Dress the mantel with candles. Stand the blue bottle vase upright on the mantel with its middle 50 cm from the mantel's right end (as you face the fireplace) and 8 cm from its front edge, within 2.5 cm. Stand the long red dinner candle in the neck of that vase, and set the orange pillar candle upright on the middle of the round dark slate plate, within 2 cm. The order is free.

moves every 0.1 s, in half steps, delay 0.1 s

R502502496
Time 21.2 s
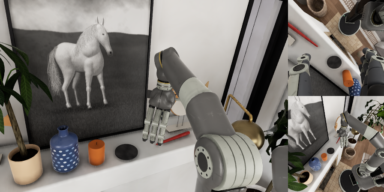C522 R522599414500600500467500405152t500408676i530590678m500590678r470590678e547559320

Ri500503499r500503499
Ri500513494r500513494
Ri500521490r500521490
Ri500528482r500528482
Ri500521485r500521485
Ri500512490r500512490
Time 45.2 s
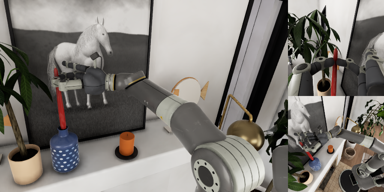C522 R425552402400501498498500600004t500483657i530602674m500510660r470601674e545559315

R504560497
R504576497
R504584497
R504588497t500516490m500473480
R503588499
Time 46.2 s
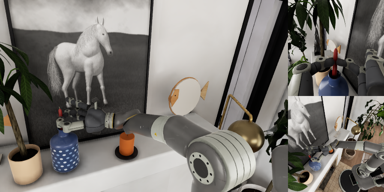C522 R425591402400500499499500600004t500483657i530602674m500510659r470601674e544559320

R504520497
R504508497
hold
hold
hold
hold
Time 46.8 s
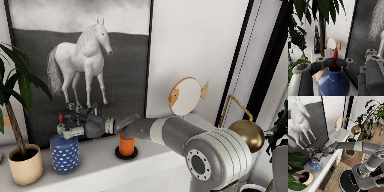C522 R425596402400501498498500600004t500483657i530602674m500510659r470601674e543560322

hold
R502500496
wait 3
Rt500509495i500504498m500484490r500504498
Rt500501500i500501500m500498500r500501500
Rt500499500m500501500
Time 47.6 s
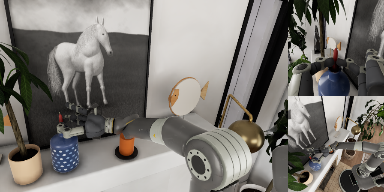C522 R425596402400501498498500600004t500483658i530603674m500511660r470602674e543560322

Rt500498500m500502500
Rt500496499m500502499
Rt500493499i500506496m500508499r500506496
Rt500484500i500513492m500518499r500513492
Rt500481503i500517488m500522501r500518488
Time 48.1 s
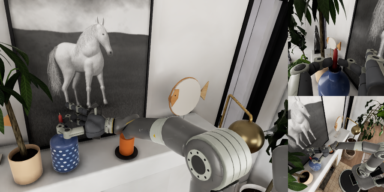C522 R425596402400501498498500600015t500478657i530601675m500517660r470601675e543560322

Rt500487502i500514490m500516502r500514490
Ri500515488r500515488
Ri500513490r500511491
Rr500511491
R504506497i500508493r500509492
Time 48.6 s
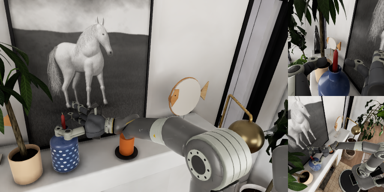C522 R425596402400501498498500600049t500463659i530619662m500535662r470618663e543560322

R504514497r500505496
R504524497501500503500r500503497
R501530498
R501530498
R502528496
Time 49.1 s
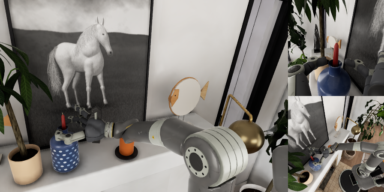C522 R425602402400500498498500600049t500462659i530625657m500535662r470624657e543560324

R504520497
hold
hold
R504502497t500503498m500497498
Rt500512498m500489498
Rm500489499
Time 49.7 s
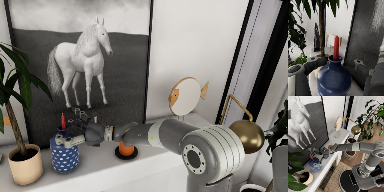C522 R425605402400500498498500600047t500463659i530625657m500534661r470625657e542560326

R504500497499500502500m500488500
Rt500501500m500495500
Rm500499500
Rt500505497i500497502m500491495r500497503
Rt500513494i500494505m500481489r500493506
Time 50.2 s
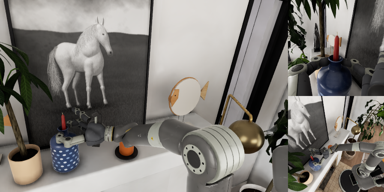C522 R425605402400499498498500600030t500470658i530625657m500524661r470625657e542560326

Rt500519490i500493506m500473483
Ri500492506m500475485r500493506
Rt500518492i500492506m500474486r500492506
Ri500492506r500492506
Ri500492505r500492506
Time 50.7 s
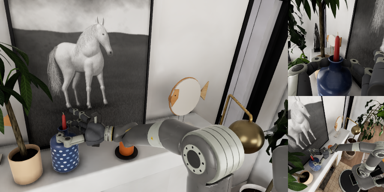C522 R424605402400499498498500600026t500473657i530614665m500522659r470615665e542560326

Ri500492505m500473485r500492505
R504488500i500492505r500493504
R506470501i500492505r500497502
R520450501i500492505r500495502
R537436504i500494503r500495503
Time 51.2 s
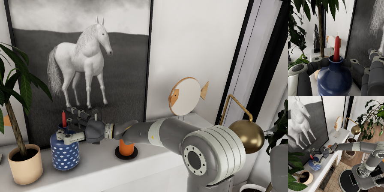C522 R425601403400499498498500600025t500474657i530602673m500522659r470606671e542560325

R559432513501504498500r500496502
R577434525500506500500r500496502
R587442532500506500500i500498501
R590450536502506501500
R590456539502506501500i500497501r500497501
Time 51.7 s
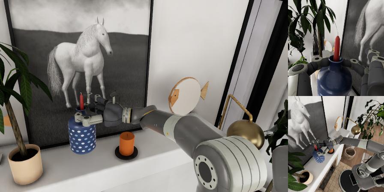C522 R443584409400500503503500600025t500474657i530597676m500522659r470599675e546559315

R592458540500508500500
R593462542500508500500
R592468544500508500500t500517491r500498501
R593474547500508500500
R595478548500508500500
